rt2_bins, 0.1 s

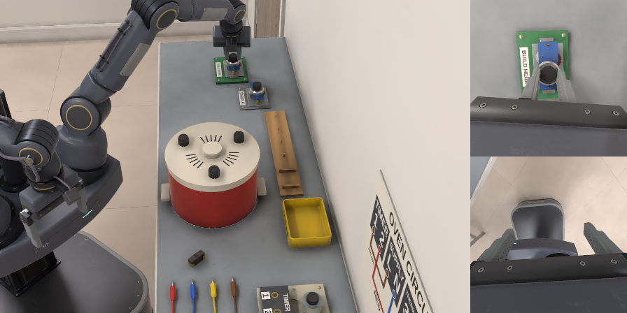R 357 -122 182, 0 0 -100, 0 -100 0, 110. L 136 722 70, -20 29 -94, 81 59 1, 26. Base. Camera 1182 -566 1164, -46 57 -68, 78 63 0

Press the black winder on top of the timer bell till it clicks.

0 128 128 128 128 128 128 0 127 128 131 128 128 128 216 128 128 128
